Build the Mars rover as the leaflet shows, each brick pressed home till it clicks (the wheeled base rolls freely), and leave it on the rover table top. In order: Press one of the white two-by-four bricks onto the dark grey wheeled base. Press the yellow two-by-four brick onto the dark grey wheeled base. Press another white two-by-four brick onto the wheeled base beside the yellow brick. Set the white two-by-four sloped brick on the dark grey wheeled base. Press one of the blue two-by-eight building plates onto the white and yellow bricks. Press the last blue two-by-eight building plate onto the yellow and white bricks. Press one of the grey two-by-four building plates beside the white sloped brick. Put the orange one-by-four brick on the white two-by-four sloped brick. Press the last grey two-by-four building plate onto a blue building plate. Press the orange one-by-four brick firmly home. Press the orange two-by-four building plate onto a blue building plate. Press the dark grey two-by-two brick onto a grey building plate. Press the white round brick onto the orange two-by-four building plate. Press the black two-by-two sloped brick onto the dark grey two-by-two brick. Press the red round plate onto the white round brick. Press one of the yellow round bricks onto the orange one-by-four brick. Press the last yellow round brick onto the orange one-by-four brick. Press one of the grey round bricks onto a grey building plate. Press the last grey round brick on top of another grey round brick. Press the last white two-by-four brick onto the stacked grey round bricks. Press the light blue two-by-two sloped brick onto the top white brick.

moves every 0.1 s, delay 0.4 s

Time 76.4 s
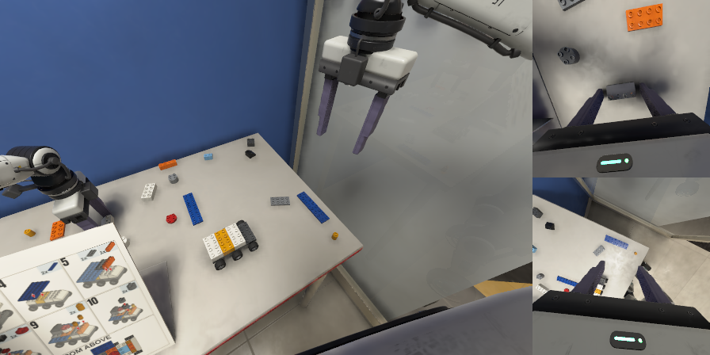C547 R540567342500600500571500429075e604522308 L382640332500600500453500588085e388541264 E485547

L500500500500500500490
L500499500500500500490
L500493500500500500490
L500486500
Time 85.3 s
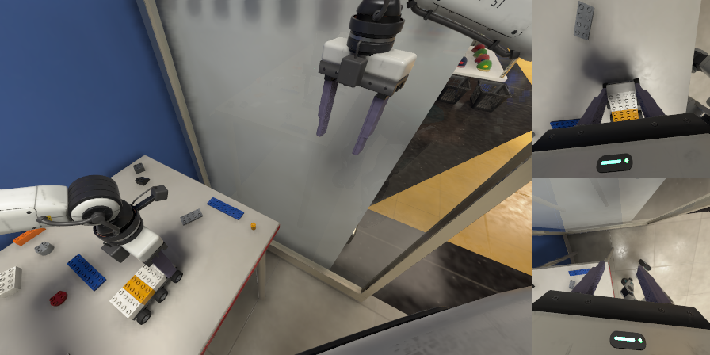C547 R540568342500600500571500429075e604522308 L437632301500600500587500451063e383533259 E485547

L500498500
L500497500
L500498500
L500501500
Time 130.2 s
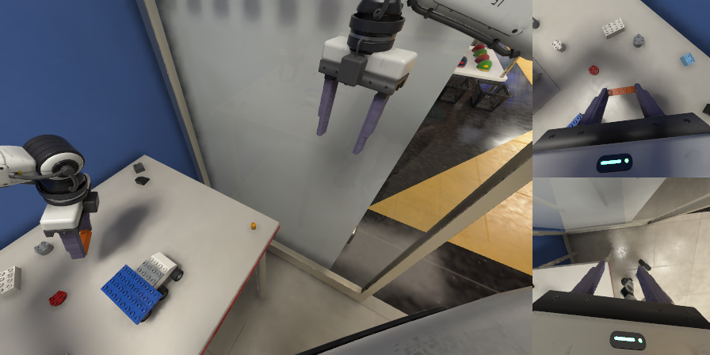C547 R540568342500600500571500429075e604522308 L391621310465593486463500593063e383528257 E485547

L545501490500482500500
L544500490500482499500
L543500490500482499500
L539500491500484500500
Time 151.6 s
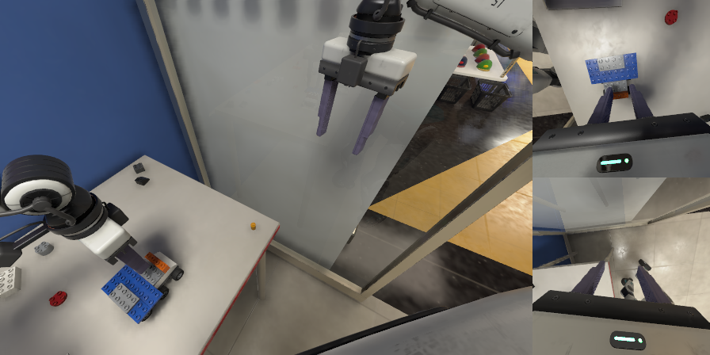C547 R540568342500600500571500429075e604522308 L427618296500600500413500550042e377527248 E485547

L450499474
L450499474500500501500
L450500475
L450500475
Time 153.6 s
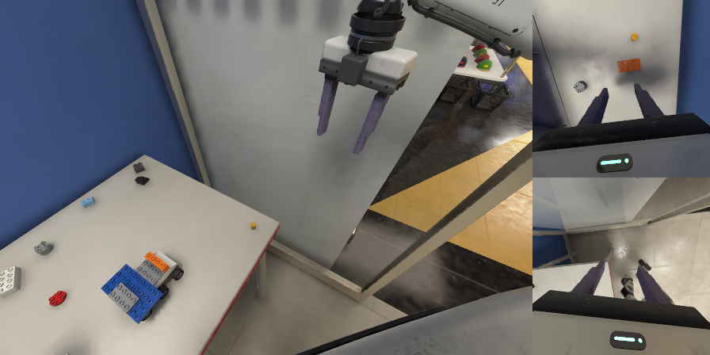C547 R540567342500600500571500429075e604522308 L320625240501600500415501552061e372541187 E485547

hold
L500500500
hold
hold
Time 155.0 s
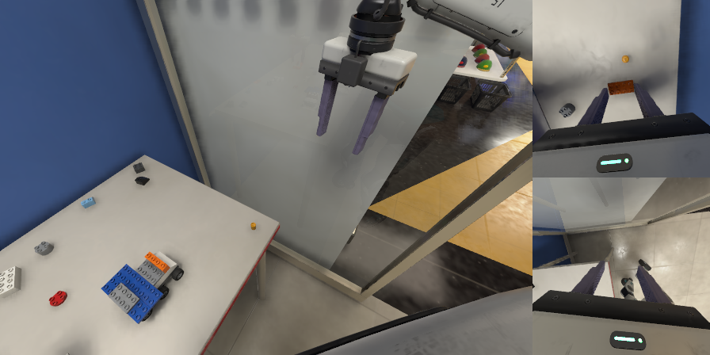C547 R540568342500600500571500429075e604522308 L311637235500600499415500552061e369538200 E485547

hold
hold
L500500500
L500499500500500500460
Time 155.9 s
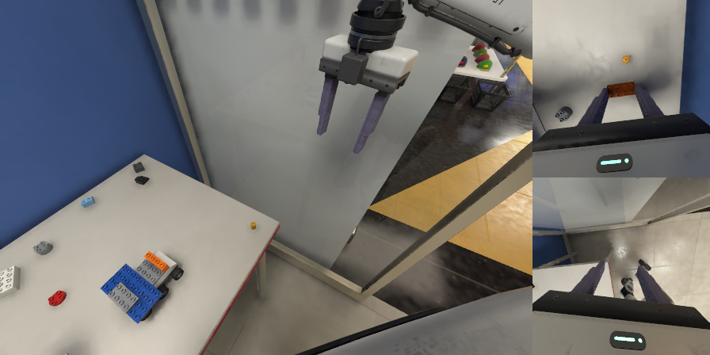C547 R540567342500600500571500429075e604522308 L311639235500600500415500552061e369539201 E485547

L500499500500500500490
L500493500500500500490
L500486500
L500483500
L500484500
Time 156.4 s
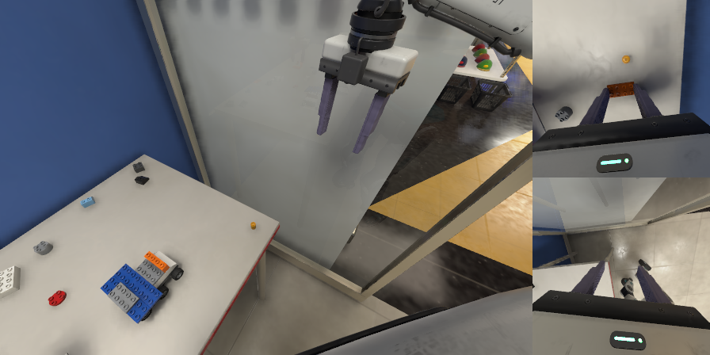C547 R540567342500600500571500429075e604522308 L311639235500600500415500552057e369539201 E485547

L500490500
hold
L500500500
hold
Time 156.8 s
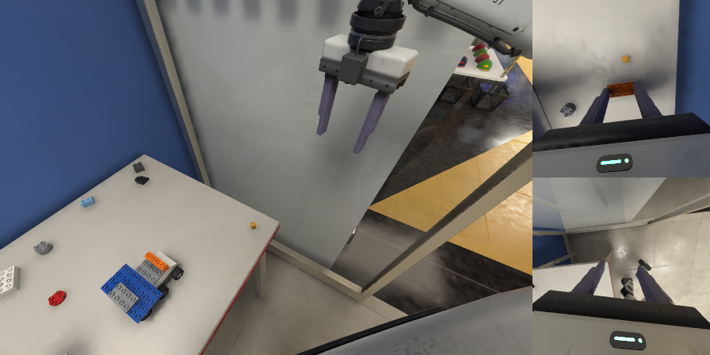C547 R540567342500600500571500429075e604522308 L310634235500600500415500552057e369538198 E485547

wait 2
L508489504
L516477508
L524469510
L530466513
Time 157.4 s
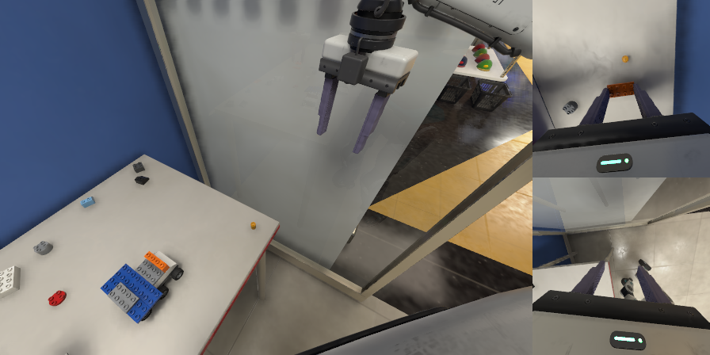C547 R540567342500600500571500429075e604522308 L311632235500600500415500552057e370538197 E485547

L536466516
L540468517
L544472518
L546477520
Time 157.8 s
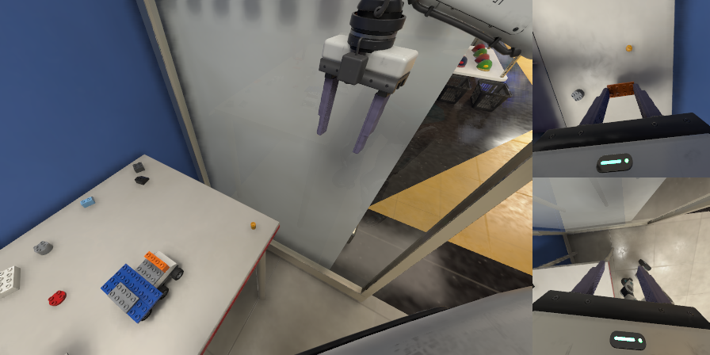C547 R540567342500600500571500429075e604522308 L318622239499600500415499552057e372540189 E485547

L548482521500499498500
L549486522
L550490522
L551493523
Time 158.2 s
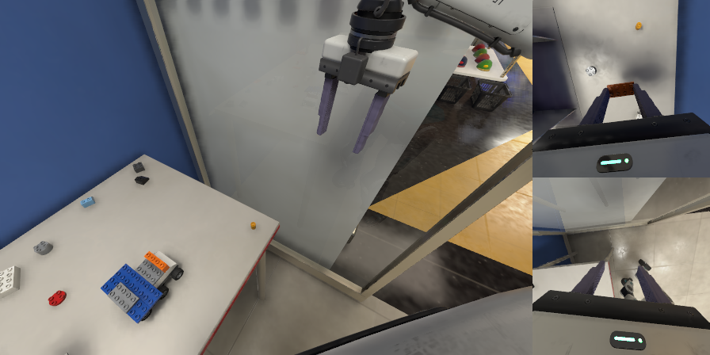C547 R540567342500600500571500429075e604522308 L336608247498600500415499552057e374541182 E485547

L551496523
L551499523500500499500
L551501522
L551502522
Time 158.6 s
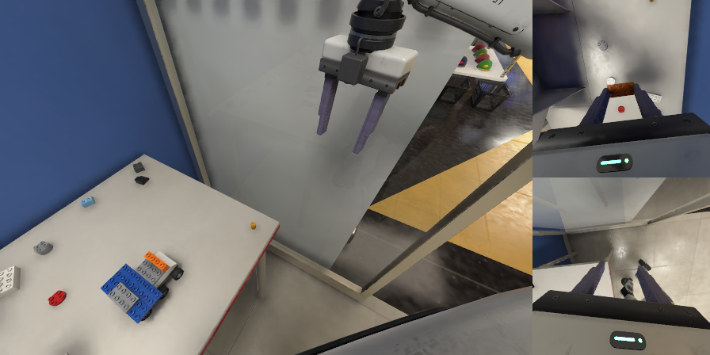C547 R540567342500600500571500429075e604522308 L357602256499600500414499551057e374540182 E485547

L551504522
L550506523
L549508522
L549510522500499499500e498490544
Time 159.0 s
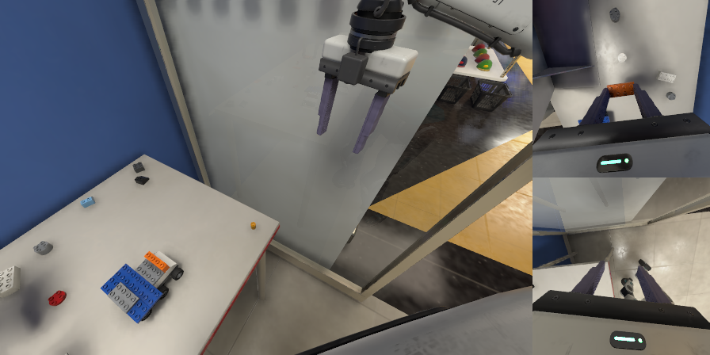C547 R540567342500600500571500429075e604522308 L379602266499600500414499551057e371538190 E485547

L548513522
L547516521
L545520520
L541522519
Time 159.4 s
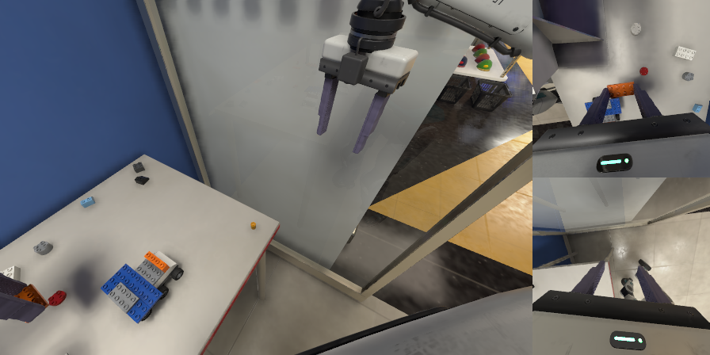C547 R540567342500600500571500429075e604522308 L400605276499600500414500551057e368535206 E485547

L534522515e510503538
L525519511e509503528
L513511507
hold
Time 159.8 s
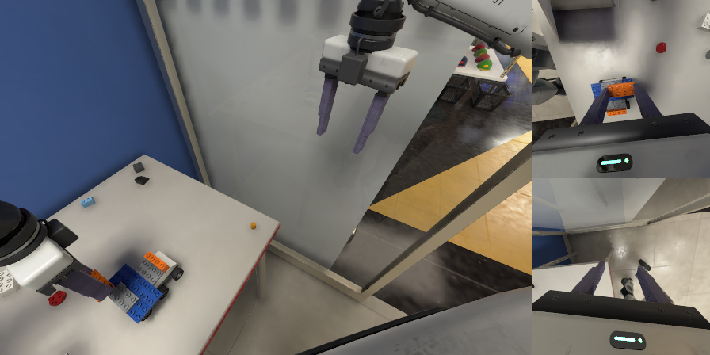C547 R540567342500600500571500429075e604522308 L420612285499600499414500551057e370532228 E485547

L500500500
hold
L500500500
hold
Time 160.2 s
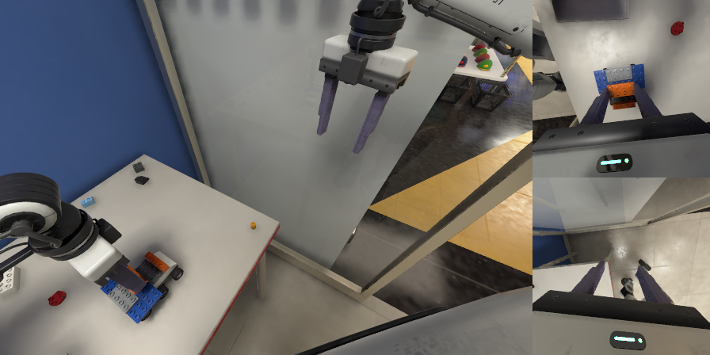C547 R540567342500600500571500429075e604522308 L430619289500600500414500551057e374534242 E485547

hold
L500507500
L500514500
L500512500
L500506500
L499503500
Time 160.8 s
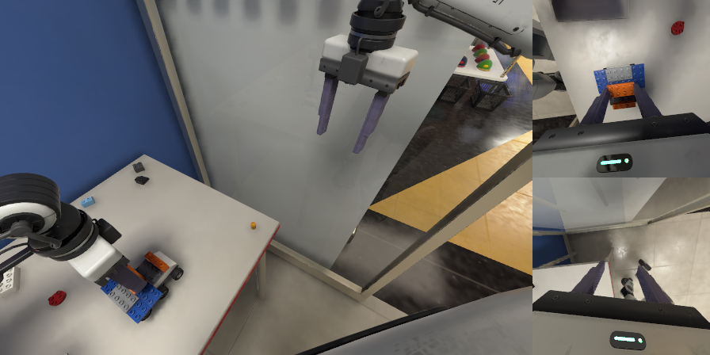C547 R540567342500600500571500429075e604522308 L430619289500600500414500551057e374534242 E485547

L499501499
L499502499
L500503500
hold
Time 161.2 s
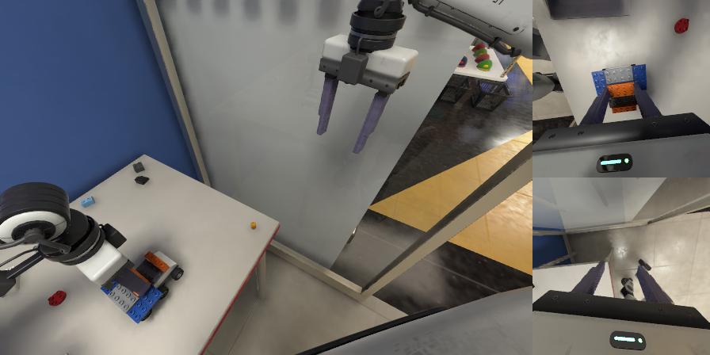C547 R540567342500600500571500429075e604522308 L430623289500600500414500551057e374536242 E485547

hold
hold
hold
hold
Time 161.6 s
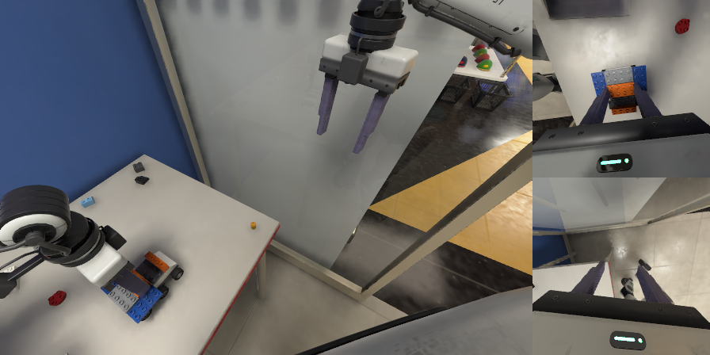C547 R540567342500600500571500429075e604522308 L429624289500600500414500551057e374536242 E485547

L500500500
L500498500500499500500
hold
L501499500
L501502500
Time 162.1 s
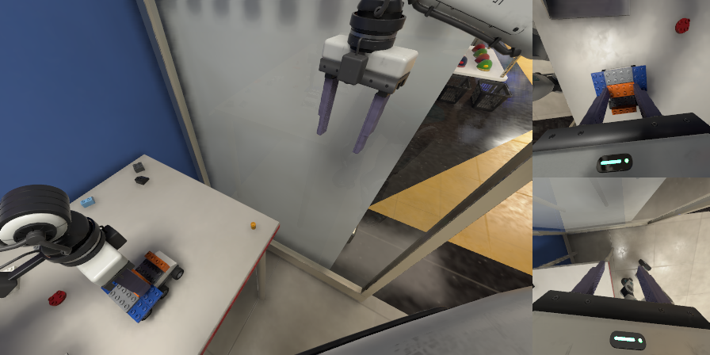C547 R540567342500600500571500429075e604522308 L429624289500600500414500551057e374536242 E485547

L500504500
L500508500
L500512500
L499517499
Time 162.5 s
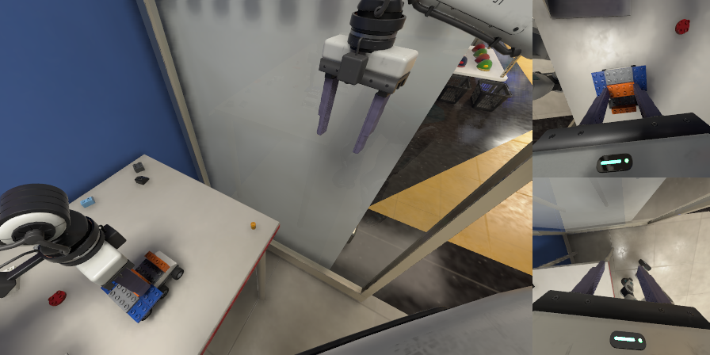C547 R540567342500600500571500429075e604522308 L429624289500600500413500550057e374536242 E485547

L499518498
L498518497
L497517496
L497510495
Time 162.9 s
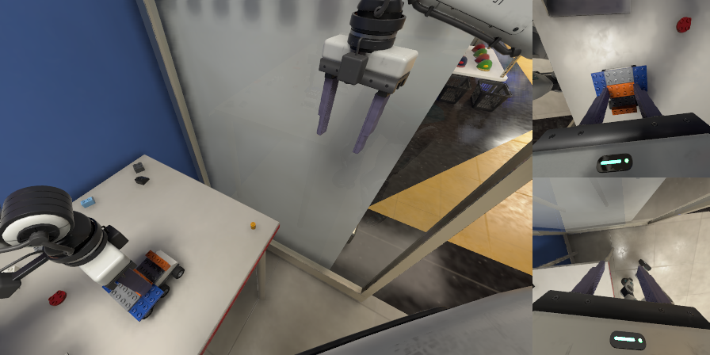C547 R540567342500600500571500429075e603522308 L429625290500600500413500550057e374537243 E485547

L497503495
L498502497
hold
hold
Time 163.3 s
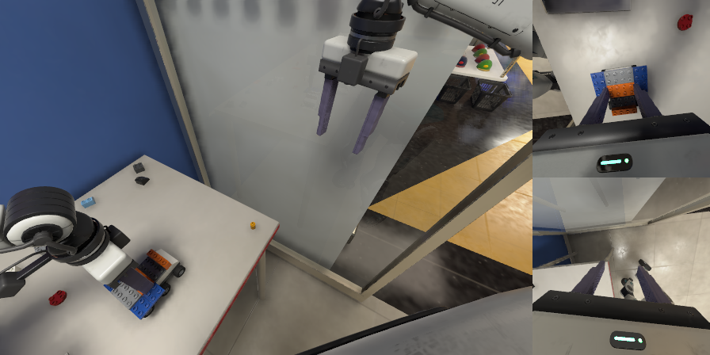C547 R540567342500600500571500429075e603522308 L430625290500600501413500550057e374537244 E485547

hold
L500502500500500500513
hold
hold
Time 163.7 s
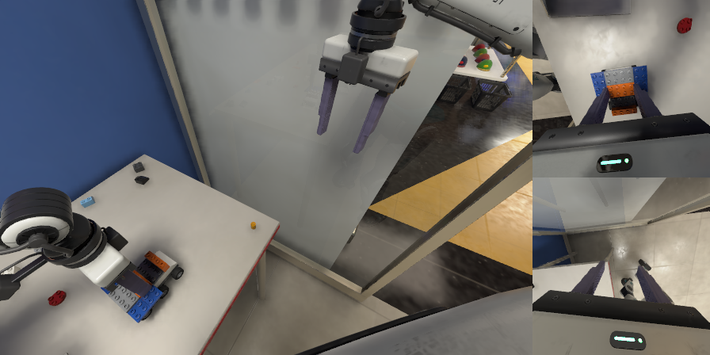C547 R540567342500600500571500429075e604522308 L429625289500600500413500550057e374537242 E485547

hold
L500499500
L500487500500502500500
L500475501500505500500e499486497
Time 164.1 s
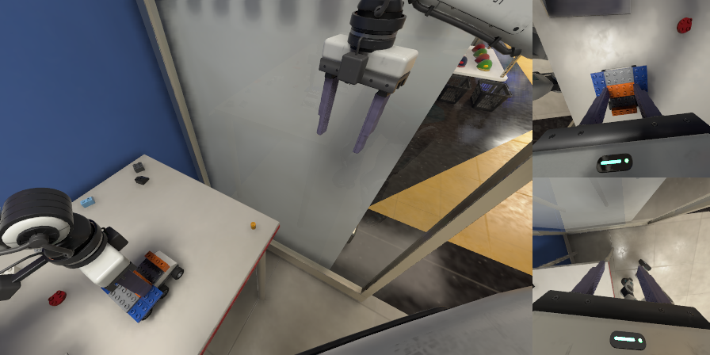C547 R540567342500600500571500429075e604522308 L429625289500600500413500550057e374537242 E485547

L499464500500512500500
L499458499500520500500
L498454499500524500500
L498451500499526500500
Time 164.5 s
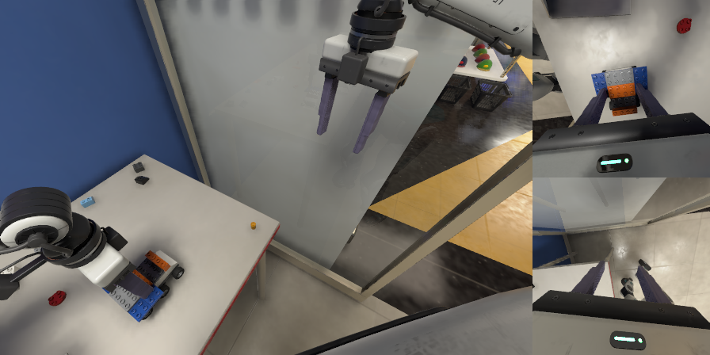C547 R540567342500600500571500429075e604522308 L430623289500600500414500551070e374537242 E485547

L497451499499526500500
L495451498499526500500
L492451498500526501500e501483493
L489452497500526501500e501483491
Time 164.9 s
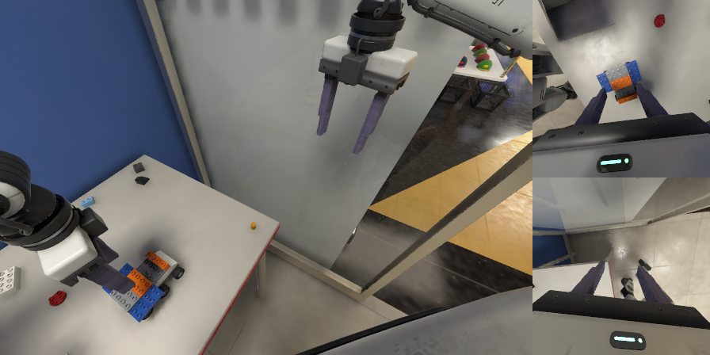C547 R540567342500600500571500429075e604522308 L429606289500600501430500572070e373529239 E485547

L483455495499526500500
L476461493499526500500
L467476491499525500500
L461491489500524501500
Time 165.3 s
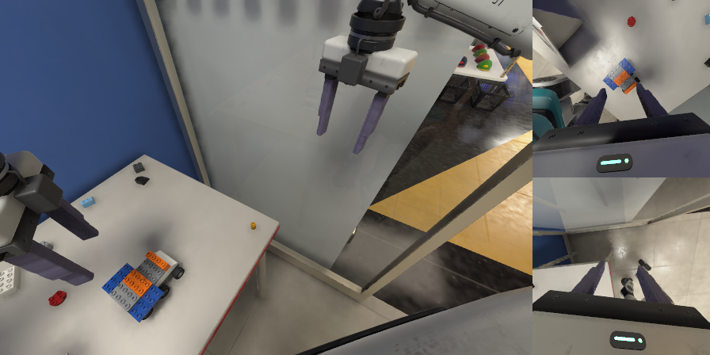C547 R540567342500600500571500429075e604522308 L427584288500600501464499593070e373522235 E485547

L463499490500520501500
L470500492499516501500
L483500496499509501500
hold
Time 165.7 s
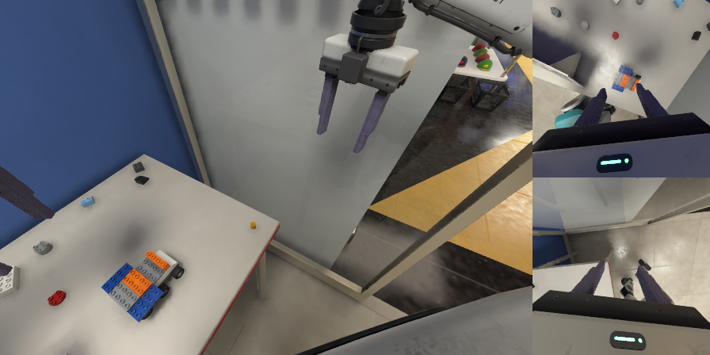C547 R540567342500600500571500429075e604522308 L417567285501600500502500600070e371520228 E485547

L500501500500500500500
hold
hold
L500500500 B500500504
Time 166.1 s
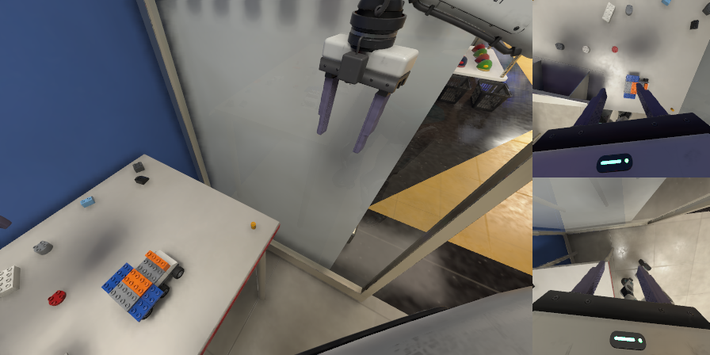C547 R540567342500600500571500429075e604522308 L404567282500600500525500597070e369524220 E485547

B500500511
B500500519
B500500527
R499500500 L499500499 B500500535
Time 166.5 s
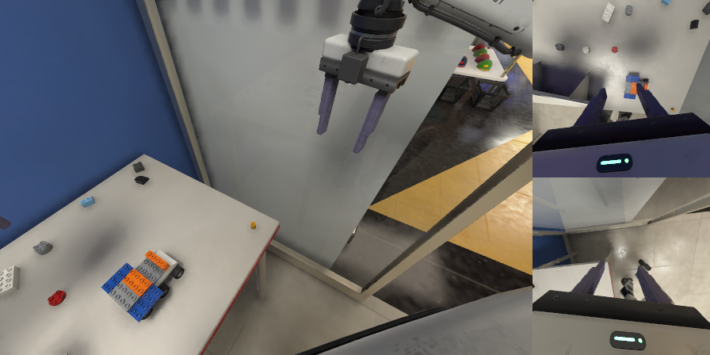C547 R540567342500600500571500429075e604522308 L404567281500600500525500597070e369524219 E485547

B500500542
R499500500 B500500548
B500500555
B500500561
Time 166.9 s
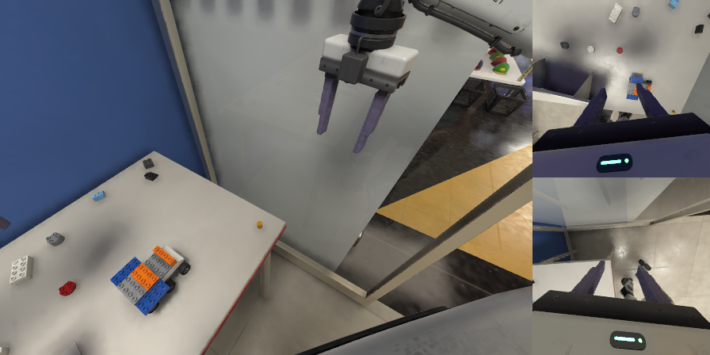C547 R540567342500600500571500429075e604522308 L404567281500600500525500597070e369524219 E485547

B500500566
R499500500 B500500570
L500500499 B500500574
B500500577
